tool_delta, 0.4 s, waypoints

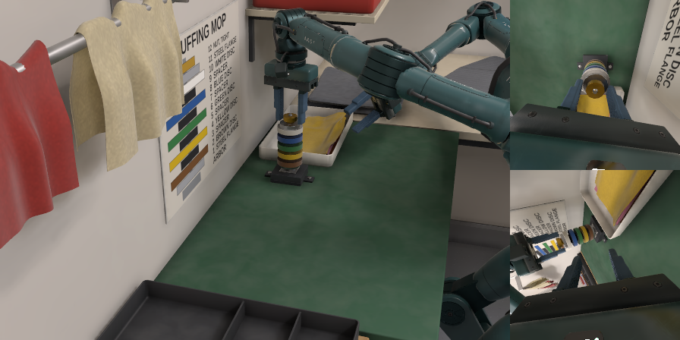R 230 587 1451, -76 46 -45, 40 89 24, 50. L 73 545 1368, 0 100 0, -86 0 50, 44. Base. Camera 700, -1 44 90, 100 1 0

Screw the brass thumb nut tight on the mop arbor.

R500500500 L500500500500500407500 B500500500
